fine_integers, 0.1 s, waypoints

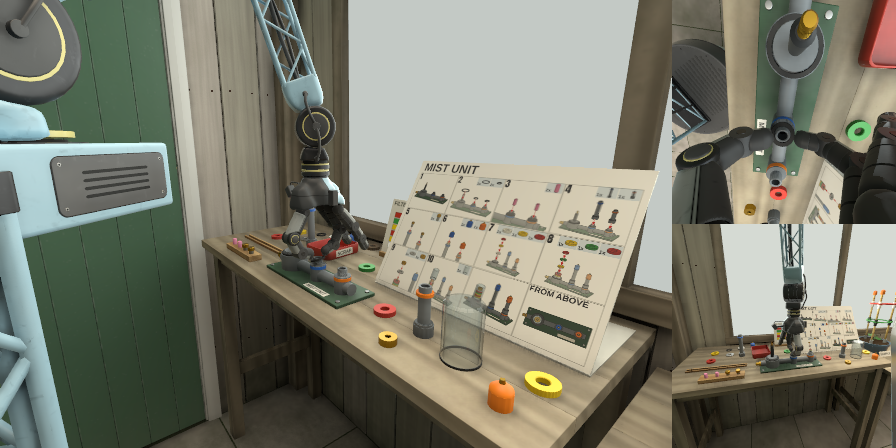R 506 -201 64, -1 0 -100, 84 -54 -1, 24, tips 0 -25 158, 30 120 161, 0 23 160, -30 118 162. Camera -216 -460 312, 93 28 -23, 28 -96 -1
50557,-20088,6363,-27495,-15109,192,2449,0,-2514,15778,3034,12048,16084,0,2265,16018,-3034,11836,16203

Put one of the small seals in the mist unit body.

50446,-20281,6351,-27425,-15237,175,2427,0,-2507,15778,3034,12300,15813,0,2301,16012,-3034,12436,15803
